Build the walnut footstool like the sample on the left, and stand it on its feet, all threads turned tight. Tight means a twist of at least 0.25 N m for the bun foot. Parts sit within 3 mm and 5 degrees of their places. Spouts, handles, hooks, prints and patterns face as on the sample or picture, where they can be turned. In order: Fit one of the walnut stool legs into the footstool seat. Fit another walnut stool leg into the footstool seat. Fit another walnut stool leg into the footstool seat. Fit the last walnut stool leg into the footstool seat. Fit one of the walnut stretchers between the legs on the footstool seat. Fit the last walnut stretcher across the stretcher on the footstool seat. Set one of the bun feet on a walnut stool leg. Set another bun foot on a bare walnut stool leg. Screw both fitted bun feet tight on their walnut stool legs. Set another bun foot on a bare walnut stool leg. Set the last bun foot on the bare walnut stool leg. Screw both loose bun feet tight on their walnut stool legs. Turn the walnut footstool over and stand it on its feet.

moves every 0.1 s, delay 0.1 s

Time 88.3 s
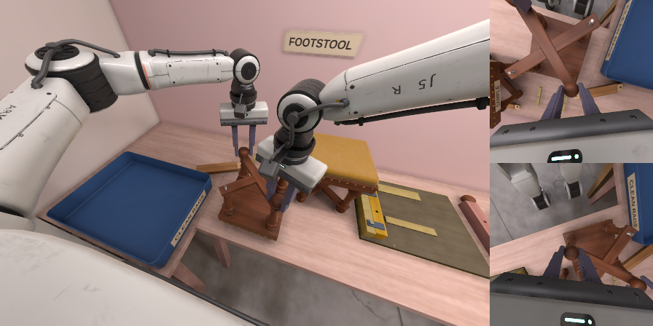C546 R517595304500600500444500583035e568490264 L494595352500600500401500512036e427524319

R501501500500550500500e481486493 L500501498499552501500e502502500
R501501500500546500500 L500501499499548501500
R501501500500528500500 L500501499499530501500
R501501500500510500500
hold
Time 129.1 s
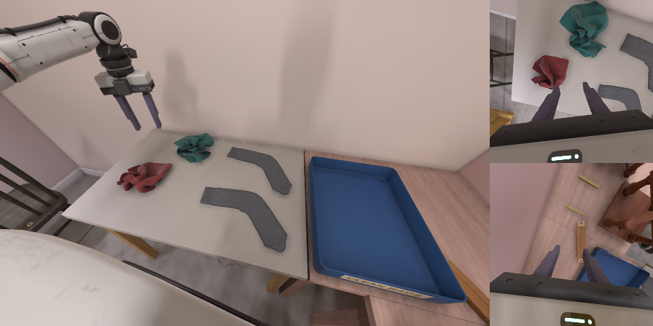C546 R669577247500600499400500492057e627528188 L411581370501600500598500519058e386522300

B500500524
B500500518
R500500499 L501500501 B500500511
hold
B497500500
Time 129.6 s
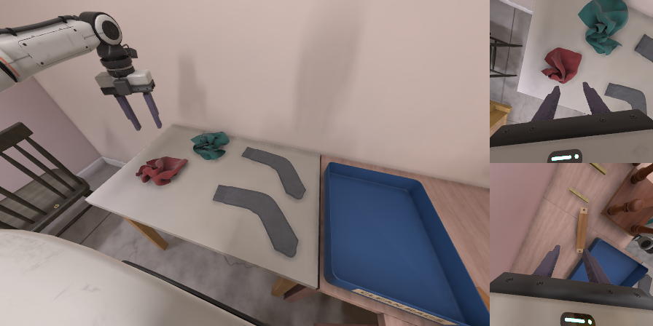C546 R669577247500600500400500492057e627529188 L411581371500600500598500519058e387522300

B492500500
B485500500
B479500500
B474500500
B469500500
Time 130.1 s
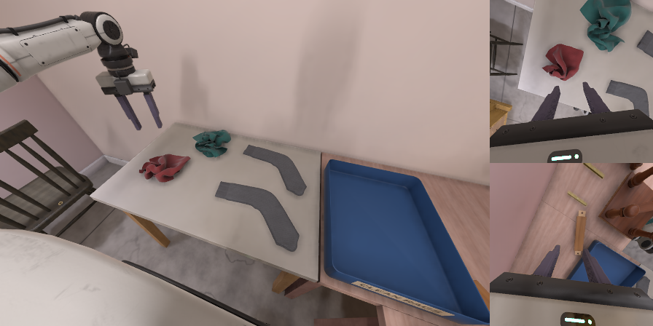C546 R669577247500600500400500492057e627529188 L412581371500600500598500519058e387522300

B463500499
B458500499
B453500499
B449500500
B445500500
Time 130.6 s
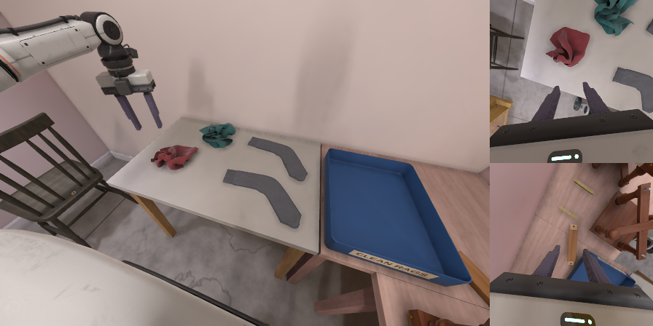C546 R669577247500600500400500492057e626529185 L412581371500600500598500519058e386522297

B441500499
B438500499
B435500499
B433500499
B431500499
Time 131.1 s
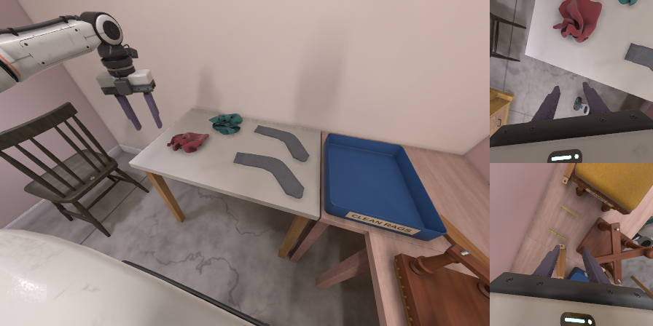C546 R669577247500600500400500492057e627529188 L412581371500600500598500519058e387522300

B429500499
B428500499
B428500499
B428500499
B428500499
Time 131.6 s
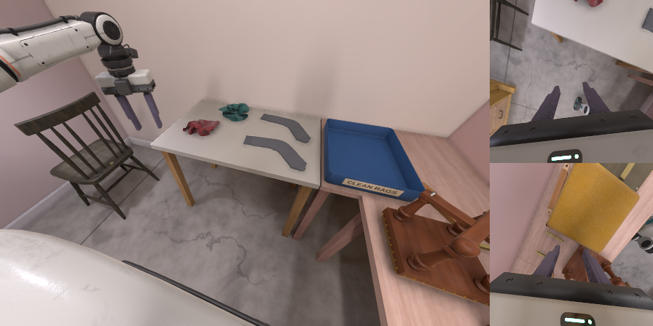C546 R669577247500600500400500492057e627529188 L412581371500600500598500519058e387522300

B428500499
B430500499
B432500499
B435500500
B437500500
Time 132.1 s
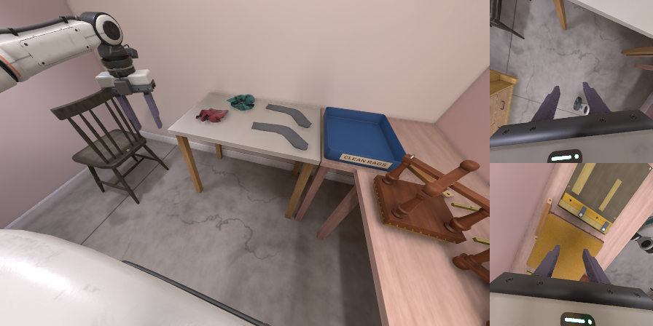C546 R669577247500600500400500492057e627529188 L412581371500600500598500519058e387522301

B440500499
B444500499
B448500499
B453500499
R500500500 B457500500
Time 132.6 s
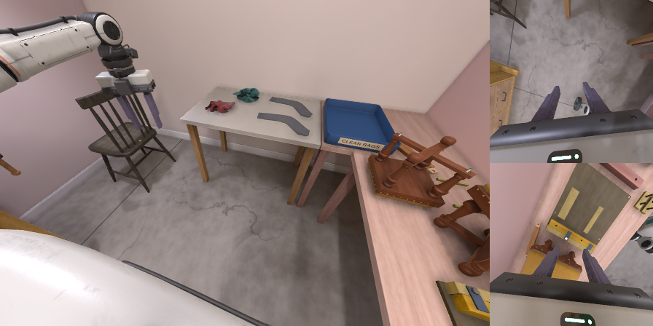C546 R669577247500600500400500492057e626529186 L412581371500600500598500519058e386522298

B462500500
B467500500
B473500499
B479500499
B484500500
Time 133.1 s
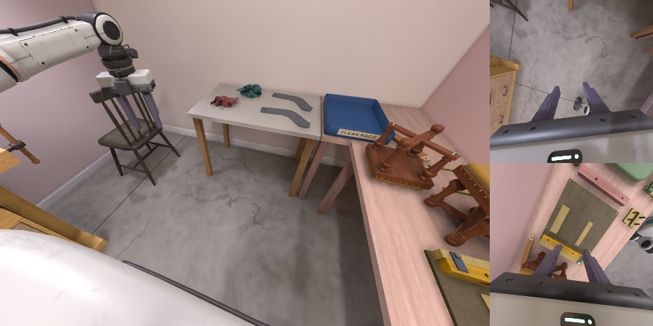C546 R669577247500600500400500492057e627529188 L412581371500600500598500519058e387522301

B490500500
hold
B501500496
B504500487
B507500476
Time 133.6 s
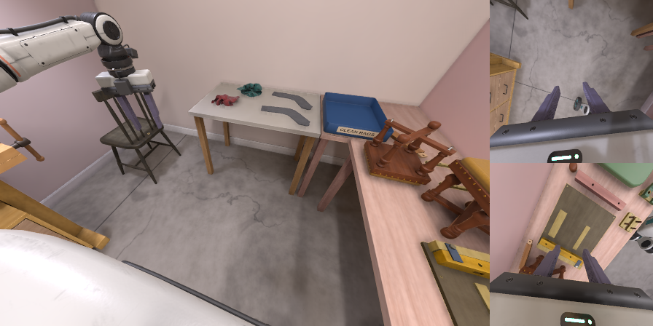C546 R669577247500600500400500492057e627529188 L412581371500600500598500519058e387522300

R501500499 L501499500 B510500467
R501501499500501500500 L502500501 B513500458
B516499449
B519499442
R501500499 L501500500 B521499436
